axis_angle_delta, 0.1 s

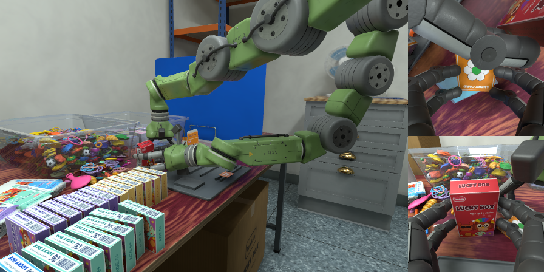R 622 103 49, 98 10 -19, 10 -100 0, 66, tips 18 -41 146, 18 41 147, -18 41 147, -18 -41 147. L 658 4 3, 0 0 -100, 72 69 0, 43, tips 18 31 134, 18 -28 133, -18 -29 133, -18 29 133. Base. Camera 98 622 269, 52 -83 -20, -85 -53 1

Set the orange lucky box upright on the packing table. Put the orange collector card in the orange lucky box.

right gripper: 6.6; thumb: 0.0 0.0 0.0; index: 0.0 0.0 0.0; middle: 0.0 0.0 0.0; ring: 0.0 0.0 0.0
left position: -0.1 0.0 -0.1; gripper: 5.2; thumb: 0.0 0.3 0.0; index: 0.0 -0.6 0.0; middle: 0.0 -0.6 0.1; ring: 0.0 0.6 0.0
base: 0.0 0.0 0.0
